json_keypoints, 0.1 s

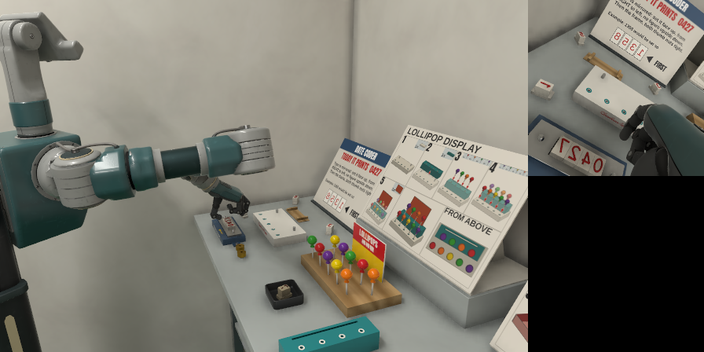R 524 -95 869, 7 7 -100, 84 -54 2, 36, tips 15 12 111, 15 82 112, 6 43 74, -10 41 65, -21 40 59. Base. Camera -280 -936 1377, 72 62 -31, 65 -76 -4
{"arm": {"points": [515.8, -103.4, 988.1, 500.7, -79.8, 868.1, 547.7, -110.3, 869.2], "thumb": [15.2, 11.6, 111.2], "index": [15.2, 82.0, 112.0], "middle": [6.4, 43.3, 74.3], "ring": [-10.3, 41.1, 65.3], "little": [-21.4, 39.9, 58.8]}, "base": [0.0, 0.0, 0.000]}

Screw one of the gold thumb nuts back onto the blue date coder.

{"arm": {"points": [497.4, -138.7, 988.3, 477.6, -119.4, 868.2, 524.8, -149.6, 868.6], "thumb": [14.3, 11.4, 111.5], "index": [15.1, 82.1, 111.9], "middle": [6.4, 43.2, 73.8], "ring": [-10.3, 40.2, 65.6], "little": [-21.3, 39.4, 59.3]}}
